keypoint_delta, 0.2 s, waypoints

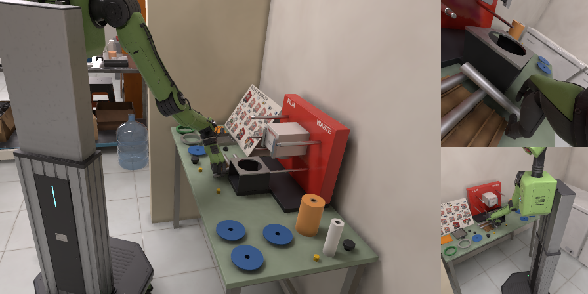R 50 756 1249, 7 100 2, 42 -1 -91, 18, tips 17 24 107, 17 70 108, 6 44 74, -10 40 66. Base. Camera 775, 3 44 90, 100 -8 0

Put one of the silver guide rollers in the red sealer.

R503507501492500502495500494t500500501i500500500m500500500r500500500 B500500500
